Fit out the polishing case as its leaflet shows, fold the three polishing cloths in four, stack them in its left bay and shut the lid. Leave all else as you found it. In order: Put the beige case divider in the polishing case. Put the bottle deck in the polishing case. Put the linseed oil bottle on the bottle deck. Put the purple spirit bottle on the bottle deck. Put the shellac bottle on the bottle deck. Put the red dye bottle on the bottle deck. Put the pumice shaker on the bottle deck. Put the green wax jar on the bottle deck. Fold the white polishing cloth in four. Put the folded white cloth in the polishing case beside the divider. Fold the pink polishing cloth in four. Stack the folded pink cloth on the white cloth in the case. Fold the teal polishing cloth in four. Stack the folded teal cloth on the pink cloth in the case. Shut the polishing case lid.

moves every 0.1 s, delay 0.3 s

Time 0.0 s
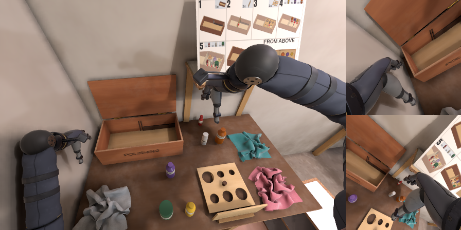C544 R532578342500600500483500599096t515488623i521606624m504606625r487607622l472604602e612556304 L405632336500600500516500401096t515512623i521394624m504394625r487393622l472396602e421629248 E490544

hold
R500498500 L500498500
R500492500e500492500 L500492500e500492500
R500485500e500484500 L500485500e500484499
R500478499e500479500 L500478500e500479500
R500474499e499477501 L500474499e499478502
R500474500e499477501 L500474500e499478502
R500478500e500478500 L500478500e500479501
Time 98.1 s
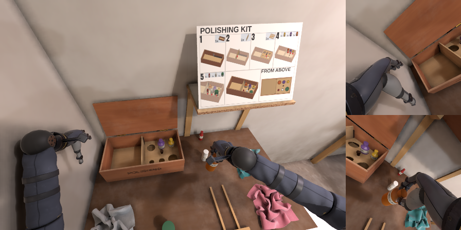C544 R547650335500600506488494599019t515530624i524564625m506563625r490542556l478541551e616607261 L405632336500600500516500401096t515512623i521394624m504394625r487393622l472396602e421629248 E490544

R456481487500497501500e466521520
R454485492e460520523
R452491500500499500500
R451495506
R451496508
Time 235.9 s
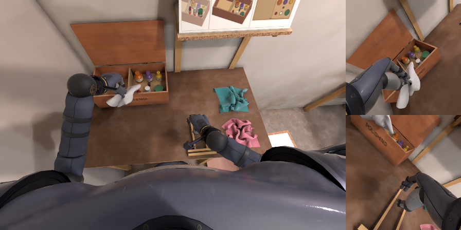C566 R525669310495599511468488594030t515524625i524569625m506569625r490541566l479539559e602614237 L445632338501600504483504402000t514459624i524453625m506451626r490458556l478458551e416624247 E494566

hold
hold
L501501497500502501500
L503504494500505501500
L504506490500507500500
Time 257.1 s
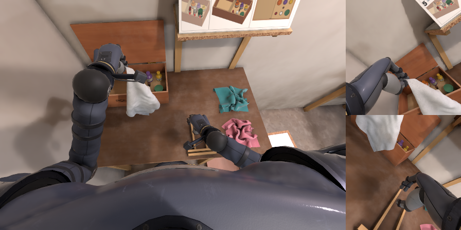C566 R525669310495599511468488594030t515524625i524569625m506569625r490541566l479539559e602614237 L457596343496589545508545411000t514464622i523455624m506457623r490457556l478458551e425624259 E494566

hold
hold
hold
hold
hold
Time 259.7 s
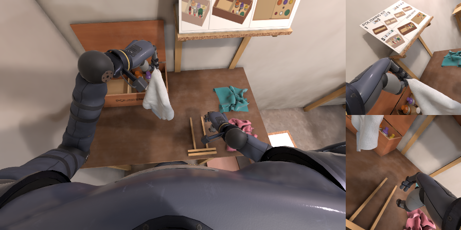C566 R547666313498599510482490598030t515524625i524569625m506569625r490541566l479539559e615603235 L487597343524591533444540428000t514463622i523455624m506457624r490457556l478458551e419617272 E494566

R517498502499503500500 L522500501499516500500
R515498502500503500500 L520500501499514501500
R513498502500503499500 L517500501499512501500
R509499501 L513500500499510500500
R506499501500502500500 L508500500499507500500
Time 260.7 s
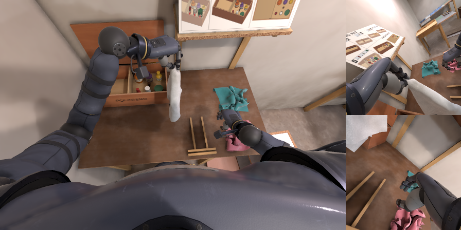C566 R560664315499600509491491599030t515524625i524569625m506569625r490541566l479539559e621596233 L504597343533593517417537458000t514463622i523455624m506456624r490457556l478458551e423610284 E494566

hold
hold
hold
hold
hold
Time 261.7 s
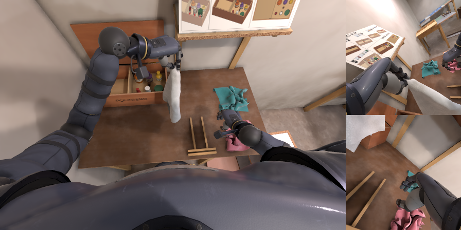C566 R560664315499600509491491599030t515524625i524569625m506569625r490541566l479539559e621596234 L504597343533593517417537458000t514463622i523455624m506456624r490457556l478458551e423610284 E494566

hold
hold
hold
hold
hold
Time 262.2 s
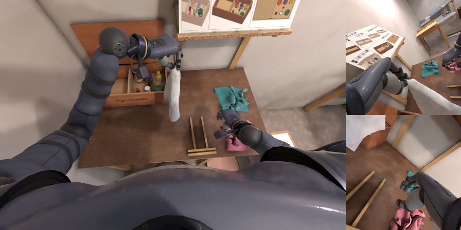C566 R560664315499600509491491599030t515524625i524569625m506569625r490541566l479539559e621596234 L504597343533593517417537458000t514463622i523455624m506456624r490457556l478458551e423610284 E494566

hold
hold
hold
hold
hold
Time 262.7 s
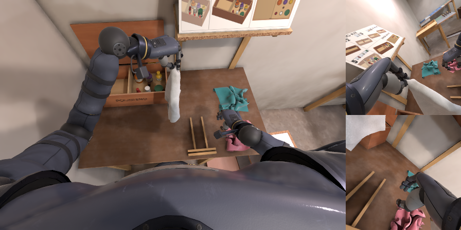C566 R560664315499600509491491599030t515524625i524569625m506569625r490541566l479539559e621596234 L504597343533593517417537458000t514463622i523455624m506456624r490457556l478458551e423610284 E494566

hold
hold
hold
hold
hold
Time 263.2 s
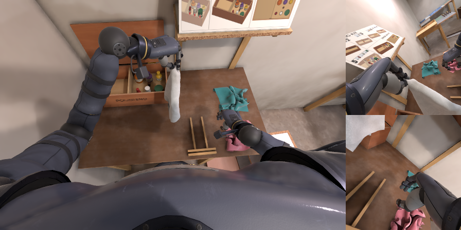C566 R560664315499600509491491599030t515524625i524569625m506569625r490541566l479539559e621596234 L504597343533593517417537458000t514463622i523455624m506456624r490457556l478458551e423610284 E494566

hold
hold
hold
hold
hold
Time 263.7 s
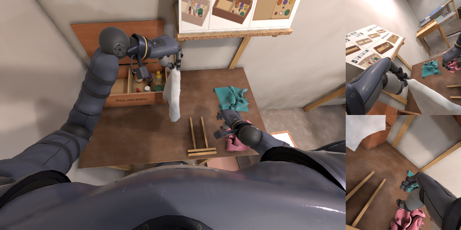C566 R560664315499600509491491599030t515524625i524569625m506569625r490541566l479539559e621596234 L504597343533593517417537458000t514463622i523455624m506456624r490457556l478458551e423610284 E494566

hold
hold
hold
hold
hold
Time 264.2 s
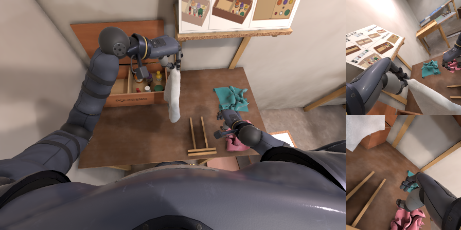C566 R560664315499600509491491599030t515524625i524569625m506569625r490541566l479539559e621596234 L504597343533593517417537458000t514463622i523455624m506456624r490457556l478458551e423610284 E494566

hold
R498496502499498502500t500499500i500501500m500501500 L499500499500503500500
R495493504497497504500t500495500i500505500m500505500 L498500498500506500500
R491489506496496507500 L497500497500508500500
R488487508495495509500 L496500496500511500500
R487486508494494510500 L496500496499512500500
R487486508494494510500 L497499496499512500500
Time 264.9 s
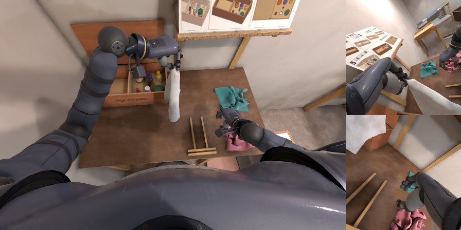C566 R558662316493600505488494599038t515520625i524573625m506573625r490541566l479539559e623594238 L503597342534593515414538464000t514463622i523455624m506456624r490457556l478458551e421610284 E494566

R488485508494494510500 L497499496500512500500
R488485508494494510500 L496500495500513500500
R488485509495494510500 L496500495500513500500
R487486509495495510500 L496500496500512500500
R487486508494495510500 L497500496500512500500
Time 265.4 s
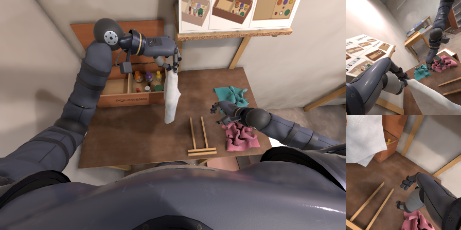C566 R550654320476597493477501597040t515519625i524574625m506574625r490541566l479539559e628587249 L502597340537593507409537484000t514463622i523455624m506456624r490457556l478458551e419607287 E494566

R487486508494494510500 L497500495499512500500
R487486508494494510500 L497500495499512500500
R488486509494494510500 L497500496500513500500
R487486509494495510500 L497500495500513500500
R487486508494495510500 L497499495500512500500
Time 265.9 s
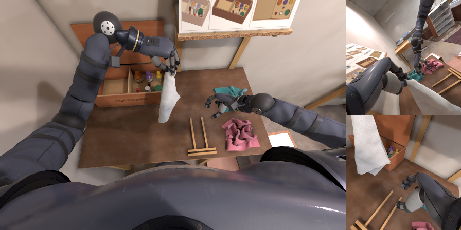C566 R543646324460589480466506594040t515519625i524574625m506574625r490541566l479539559e629583259 L500597337537593498407537505000t514463622i523455624m506456624r490457556l478458551e420604290 E494566

R487486507495494510500 L497499495500512500500
R487487508495494510500 L497500496500512500500
R488488507495495510500 L497500496500511500500
R490489506496496508500 L498500497500509500500
R492492504497497506500 L499500497500507500500
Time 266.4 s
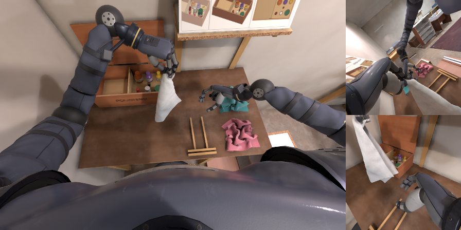C566 R535639328448578466455509589040t515519625i524574625m506574625r490541566l479539559e627585266 L498597334536593490411538526000t514463622i523455624m506456624r490457556l478458551e421601294 E494566

R494495503497498504500 L499500498500505501500e499495504
R497497501 L499499499500503500500
hold
L500500499
R500500500
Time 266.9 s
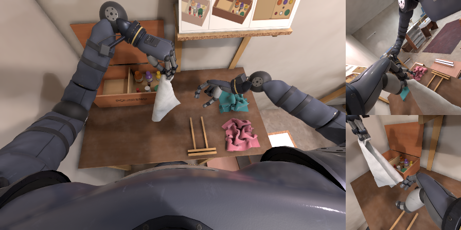C566 R532634330442571459450509586040t515519625i524574625m506574625r490541566l479539559e624589269 L497597333534593486415537536000t514463622i523455624m506456624r490457556l478458551e422599296 E494566

hold
hold
hold
hold
hold
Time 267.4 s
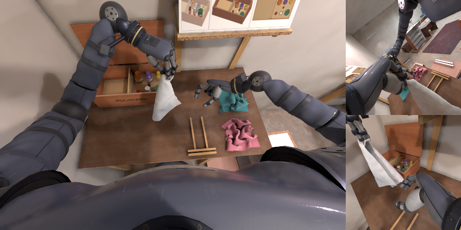C566 R532634330442571459450509586040t515519625i524574625m506574625r490541566l479539559e624588269 L497597333535593486415538536000t514463622i523455624m506456624r490457556l478458551e422599296 E494566

hold
hold
hold
hold
hold
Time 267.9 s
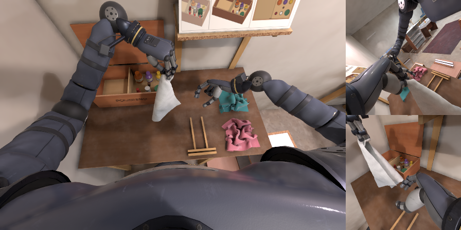C566 R532634330442571459450509586040t515519625i524574625m506574625r490541566l479539559e624588269 L497597333535593486415538536000t514463622i523455624m506456624r490457556l478458551e422599296 E494566

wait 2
R496502502499500502500
R492504505499501503500
R487506507498503505500e491510506
R483507509497504506500
R481507510496504507500
R481508510496503507500
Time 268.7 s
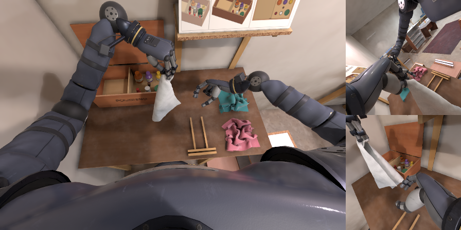C566 R529635331440568459451508587040t515519625i524574625m506574625r490541566l479539559e621591270 L497597333535593486415538536000t514463622i523455624m506456624r490457556l478458551e422599296 E494566

R481509509497503506500
R481509508497504506500
R480510504498503505500
R480512499498502503500
R480513495499501502500
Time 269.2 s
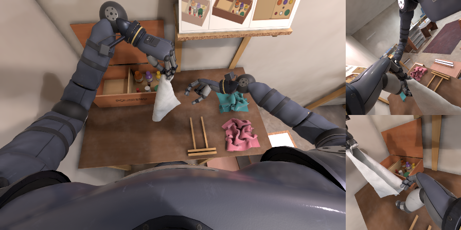C566 R519640336429557459455509589040t515519625i524574625m506574625r490541566l479539559e613601273 L497597333535593486415538536000t514463622i523455624m506456624r490457556l478458551e422599296 E494566

R482513492500501501500
R484512490
R486509492 L500500500
R490507494
R493505496
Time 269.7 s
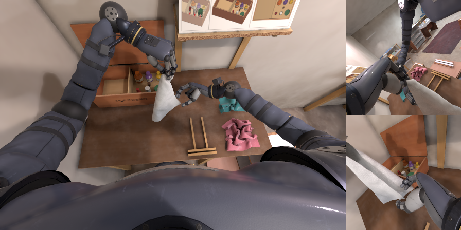C566 R508646335425553459457509590040t515519625i524574625m506574625r490541566l479539559e606607273 L498597333535593486415538536000t514463622i523455624m506456624r490457556l478458551e422599296 E494566

hold
hold
R500500500
hold
hold
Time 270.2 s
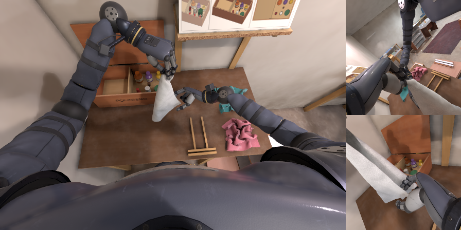C566 R504649332425553460457509590040t515519625i524574625m506574625r490541566l479539559e604608272 L497597333535593486415538536000t514463622i523455624m506456624r490457556l478458551e422599296 E494566

hold
hold
hold
hold
hold
hold
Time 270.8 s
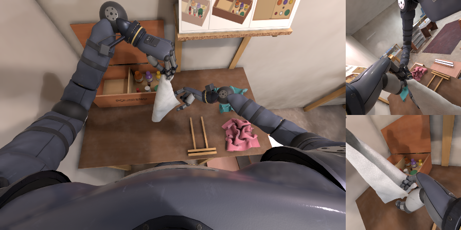C566 R504649332425553460457509590040t515519625i524574625m506574625r490541566l479539559e604608272 L497597333535593486415538536000t514463622i523455624m506456624r490457556l478458551e422599296 E494566

Rt500507500i500495500m500495500
hold
Rt500507500i500495500m500495500
Rt500506500i500495500m500495500
Rt500505500i500495500m500495500
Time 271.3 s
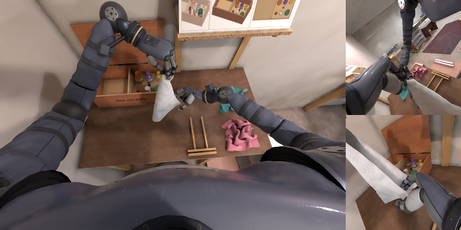C566 R504649332425553460457509590034t515522625i524572626m506572625r490541566l479539559e604608272 L497597333535593486415538536000t514463622i523455624m506456624r490457556l478458551e422599296 E494566

Rt500505500i500495500m500495500
Rt500505500i500494500m500495500
Rt500505500i500494500m500495500
Rt500505500i500494500m500495500
Rt499505500i500494500m500495500
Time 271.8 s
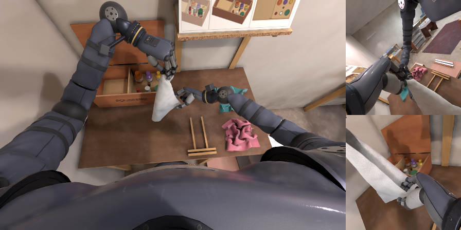C566 R504649332425553460457509590018t515531625i524564626m506564625r490541566l479539559e604608272 L497597333535593486415538536000t514463622i523455624m506456624r490457556l478458551e422599296 E494566

Rt499505500i500494500m500495500
Rt500506500i500494500m500495500
Rt500505500i500495500m500495500
Rt500507500i500493499m500495500
Rm500494500
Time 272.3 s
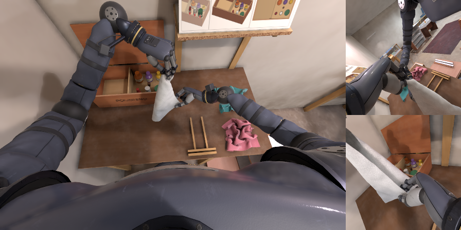C566 R504649332425553460457509590001t515539625i524555626m506556625r490541566l479539559e604608272 L497597333535593486415538536000t514463622i523455624m506456624r490457556l478458551e422599296 E494566

Rt501507498m500493499
Rt502516495i497494498m499493496
Rt504534486i495486494m498486491r500500498l500500498
Rt507549473i492479489m497478485r500500497
Rt508551468i491477487m497475483l501500497
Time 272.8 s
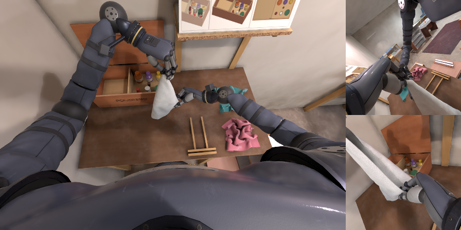C566 R504649332425553460457509590000t514540626i525550626m507553627r490541566l479539559e604608272 L497597333535593486415538536000t514463622i523455624m506456624r490457556l478458551e422599296 E494566

Rt508549469i490480489r500500497
Ri491478488r500500497l501501497
hold
Rr500500497l500500498
Rl500500498
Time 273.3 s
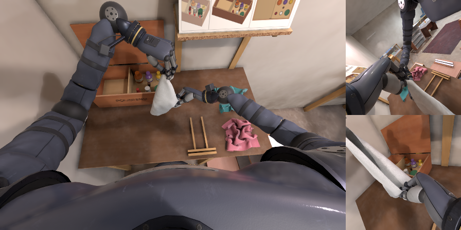C566 R504649332425553460457509590000t514545625i524549625m506554627r490540562l479539556e604608272 L497597333535593486415538536000t514463622i523455624m506456624r490457556l478458551e422599296 E494566

Rr499501497l500500498
Rl500501498
hold
Rr500501499l500501499
Rl500501499
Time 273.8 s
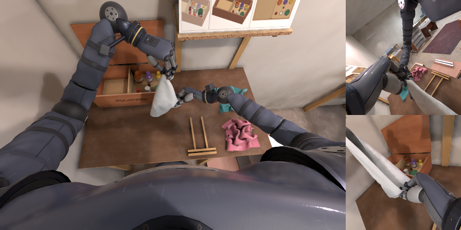C566 R504649332425553460457509590000t515545625i525549625m506553626r490541558l479540553e604608272 L497597333535593486415538536000t514463622i523455624m506456624r490457556l478458551e422599296 E494566

Rr500501499
Rr500501499
hold
hold
hold
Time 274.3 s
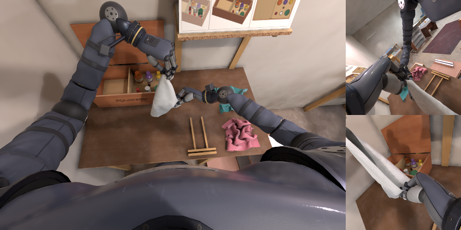C566 R504649332425553460457509590000t514545625i525549625m506552626r490542556l478541551e604608272 L497597333535593486415538536000t514463622i523455624m506456624r490457556l478458551e422599296 E494566

hold
hold
hold
hold
hold
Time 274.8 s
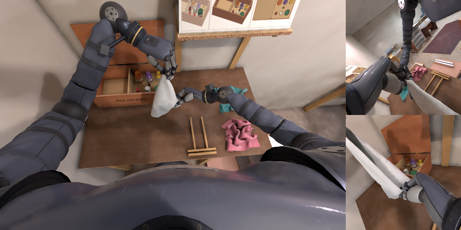C566 R504649332425553460457509590000t514545625i525549625m506552626r490542556l478541551e604608272 L497597333535593486415538536000t514463622i523455624m506456624r490457556l478458551e422599296 E494566

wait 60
Rm498477485
hold
R501498500501500499500 L498500500500497501500
R503495501502500497500 L495501500500493501500
R505492503504501494500 L492503500500488501500
R506489504506501492500 L489504500500484502500
R507487504507501491500 L487504500499482502500
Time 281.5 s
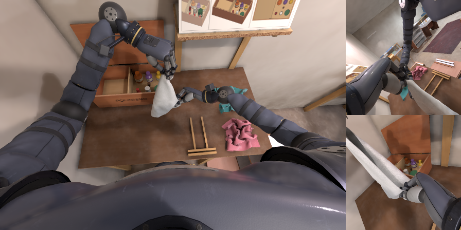C566 R505648333426555460458508590000t515545625i525550626m506552626r490542556l478541551e605607273 L497597333535593487413537532000t514463622i523455624m506456624r490457556l478458551e420600294 E494566

R507487504507501491500 L487504501500481502500
R507488504507501491500 L488504501500480502500
R507488504507500492500m498477485 L488505500500480502500
R507487505507500492500 L488504500500481501500
R507487504507501491500 L488504501500481501500
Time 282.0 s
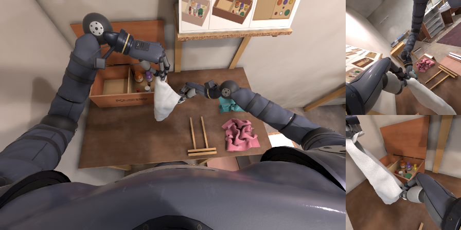C566 R509642335436570469460504592000t515545625i525550626m506552625r490542556l478541551e610602275 L490600334534594499406534501000t514462622i523455624m506456624r490457556l478458551e411604285 E494566

R507487504507501491500 L488504501500481502500
R507488504507501491500 L488504501500481502500
R506488504507501491500 L488504501500481502500
R505488504507501491500 L488505501499481502500
R503488504507501491500 L488505501499480502500
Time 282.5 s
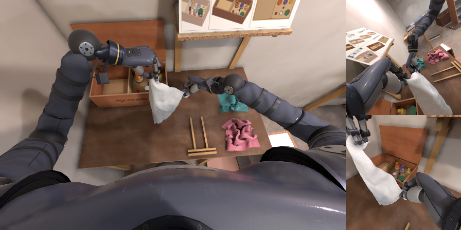C566 R513636338448583480462498592000t515545625i525550626m506550625r490542556l478541551e612600276 L484602335529595510411531468000t514462622i523454624m506456624r490457556l478458551e404607275 E494566

R500488503507502491500 L488505501500480502500
R498488503507502491500 L488507502500481502500
R498488503507502491500 L487509503499481502500
R498488503507502491500 L487511503498481501500
R497488503507503491500 L486513504498481501500e508511486
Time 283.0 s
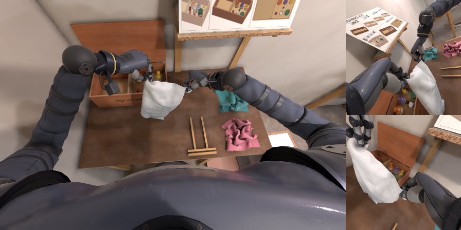C566 R515630341462592493464492593000t516545625i525550626m506550625r490542556l478541551e610600279 L477605336521596518427528438000t515462622i524454624m506457624r490457556l478458551e402610267 E494566

R497488504507503491500 L486513504499481501500
R497489504507502491500 L487513504499480501500
R497489503507502491500 L487512504498480502500
R497489503507503491500 L487512504498481502500
R497490503506502492500 L488512504499483501500
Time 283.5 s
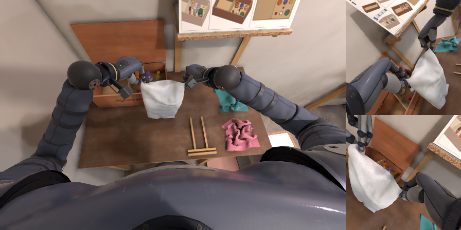C566 R514624343478597507466485593000t516545625i525550626m506550625r490542556l478541551e605602284 L469612338513597521454525415000t515461622i524454624m506457624r490457556l478458551e405616260 E494566

R497491503505502493500 L489510504499485501500
R498493502504502495500 L492508503499488501500
R499495501503501496500 L494506502499491501500
R500497500 L497503501500495501500
R500498500501500499500 L499501500
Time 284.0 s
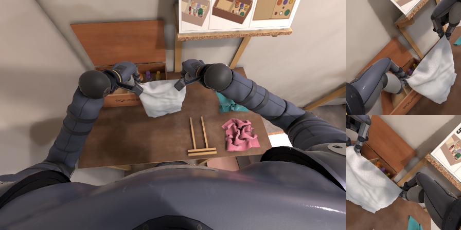C566 R514619345491598518468480593000t516545625i525550626m506550625r490542556l478541551e599603289 L463617340505598521480522404000t515461622i524454624m506457624r490457556l478458551e411619257 E494566

L500500499500499500500
hold
hold
hold
hold
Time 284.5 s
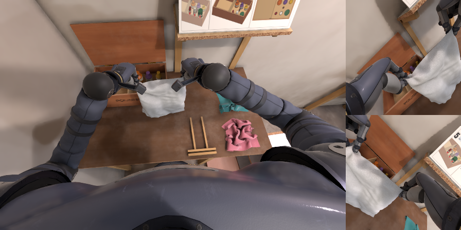C566 R514618345493598520467479592000t516545625i525550626m506550625r490542556l478541551e598603290 L462618341503598521485521403000t515461622i524454624m506457624r490457556l478458551e412620256 E494566

hold
hold
hold
hold
hold
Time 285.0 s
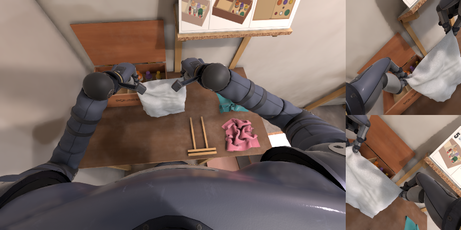C566 R513618345493598520467479592000t516545625i525550626m506550625r490542556l478541551e598603290 L462618341503598521485521403000t515461622i524454624m506457624r490457556l478458551e412620256 E494566

hold
hold
hold
hold
hold
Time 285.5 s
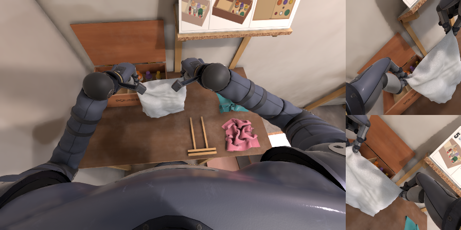C566 R514618345493598520468479592000t516545625i525550626m506550625r490542556l478541551e598603290 L462618341503598521485521403000t515461622i524454624m506457624r490457556l478458551e412620256 E494566

hold
hold
hold
hold
hold
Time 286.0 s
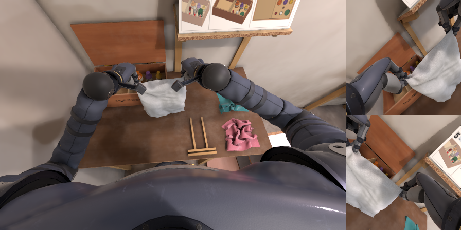C566 R514618345493598520468479592000t516545625i525550626m506550625r490542556l478541551e598603290 L462618341503598521485521403000t515461622i524454624m506457624r490457556l478458551e412620256 E494566

hold
hold
hold
hold
hold
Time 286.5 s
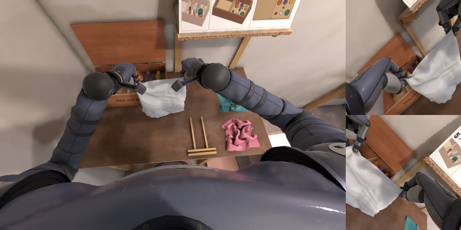C566 R514618345493598520468479592000t516545625i525550626m506550625r490542556l478541551e598603290 L462618341503598521485521403000t515461622i524454624m506457624r490457556l478458551e412620256 E494566

hold
hold
hold
hold
hold
